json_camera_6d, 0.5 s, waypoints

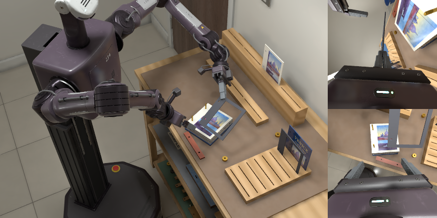R 70 47 1760, 49 27 83, 72 42 -56, 110. L 242 -47 1815, 2 90 -43, 43 38 82, 2. Base. Camera 1498, -6 -67 -74
{"right": {"position": [0.070, 0.047, 1.760], "rotation": [0.497, -0.867, -0.012, 0.716, 0.419, -0.558], "gripper": 0.110}, "left": {"position": [0.242, -0.047, 1.815], "rotation": [-0.901, 0.202, 0.383, 0.433, 0.384, 0.816], "gripper": 0.002}, "base": [0.000, 0.000, 0.000]}

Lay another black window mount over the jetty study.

{"right": {"position": [0.070, 0.047, 1.760], "rotation": [0.498, -0.867, -0.012, 0.716, 0.419, -0.558], "gripper": 0.110}, "left": {"position": [0.200, -0.055, 1.890], "rotation": [-0.988, 0.111, 0.104, 0.150, 0.609, 0.779], "gripper": 0.000}, "base": [0.000, 0.000, 0.000]}
